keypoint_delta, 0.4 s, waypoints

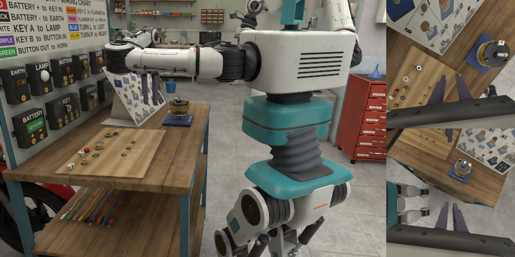R 185 175 1247, -29 96 -5, -19 0 98, 14. L -175 304 1117, 0 100 1, 82 0 57, 30. Base. Camera 1264, 0 36 93, 100 -1 0

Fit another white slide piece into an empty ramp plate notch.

R500500500501500500501500500 L425525370491500508510500488 B500500500
